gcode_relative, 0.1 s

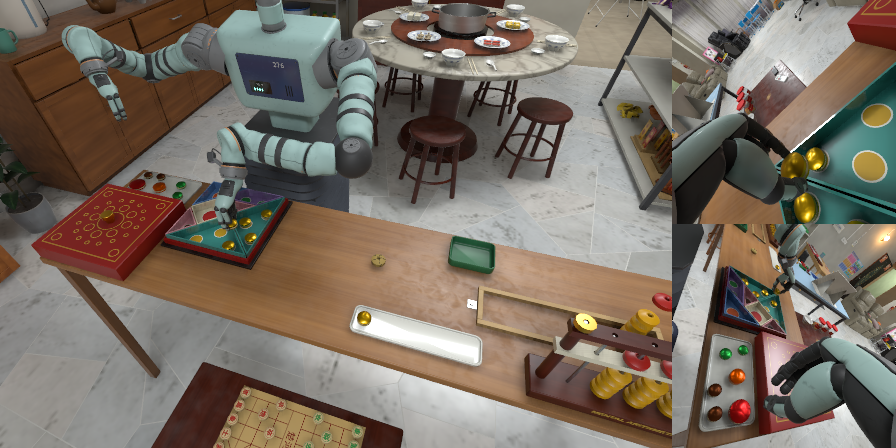R 298 -404 221, -1 0 -100, 63 77 -1, 12, tips 13 27 104, 18 52 105, 3 52 105. L 480 28 85, 0 1 -100, -99 -12 0, 15, tips 12 -20 105, 13 -59 106, 6 -37 55. Base. Camera 1030 500 727, -68 -23 -70, -32 95 -1

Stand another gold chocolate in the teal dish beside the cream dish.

T1 G91 G1 X0.0 Y0.0 Z0.0 A0.0 B0.0 C0.0 S12.1
T2 G91 G1 X-3.5 Y-15.2 Z-5.8 A-0.2 B0.0 C-1.5 S0.9
